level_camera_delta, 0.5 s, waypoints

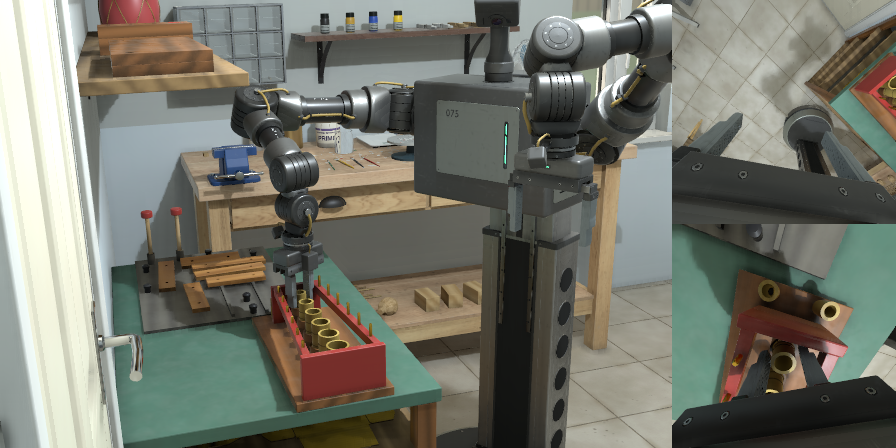R -98 656 1594, 0 100 0, 67 0 74, 39. L 323 376 1163, 0 100 0, -72 0 70, 110. Base. Camera 740, -1 29 96, 100 3 0

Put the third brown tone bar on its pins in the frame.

R489439518500494500512 L500500500 B500500500
